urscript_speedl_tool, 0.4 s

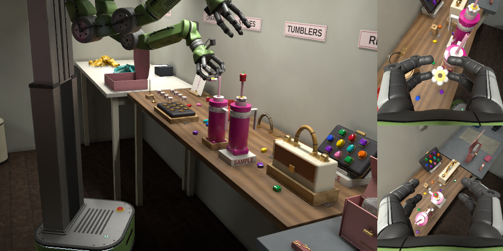R 175 101 1353, 63 71 -31, -44 0 -90, 82, tips 19 -49 147, 18 49 147, -18 49 147, -18 -49 147. L 126 318 1587, 52 71 -48, -68 0 -73, 23, tips 18 20 131, 18 -19 131, -18 -23 132, -18 23 132. Base. Camera 593, 1 32 95, 100 -3 0

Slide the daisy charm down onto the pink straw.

speedl(in_tool([0.000, 0.000, 0.000, 0.00, 0.00, 0.00]), a=5) # right
rq_move(89) # right
set_thumb([0.000, 0.000, 0.000]) # right
set_index([0.000, 0.000, 0.000]) # right
set_middle([0.000, 0.000, 0.000]) # right
set_ring([0.000, 0.000, 0.000]) # right
speedl(in_tool([0.206, 0.077, 0.014, -0.30, 0.00, 0.30]), a=5) # left
rq_move(209) # left
set_thumb([0.000, 0.000, 0.000]) # left
set_index([0.000, 0.000, 0.000]) # left
set_middle([0.000, 0.005, -0.005]) # left
set_ring([0.000, -0.005, -0.005]) # left
set_base([0.000, 0.000, 0.000])
